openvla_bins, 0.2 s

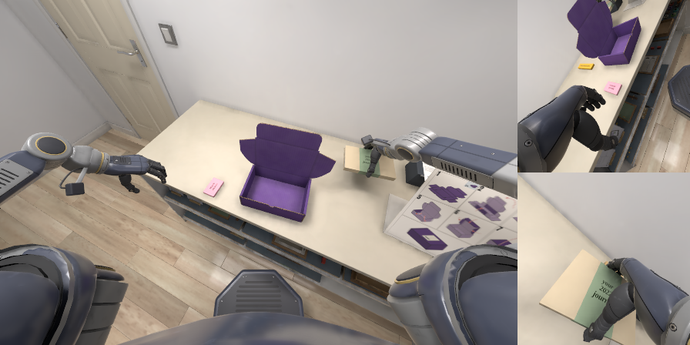R 427 -46 678, 1 57 82, 30 -79 54, 96, tips 15 -25 117, 21 111 121, 4 110 123, -12 110 120, -29 105 102. L -363 41 575, 0 59 81, -87 40 -30, 68, tips 15 -5 124, 21 -88 125, 4 -88 125, -12 -89 122, -27 -91 109. Base. Head 0 54. Camera 653, 0 -59 -81

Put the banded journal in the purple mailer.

129 128 128 128 128 128 255 128 128 128 128 128 128 129 127 128 128 127 128 128 128 128 129 128 128 128 128 128 180 128 128 128 128 128 128 128 128 128 128 128 128 128 128 128 126 149 120 128 128
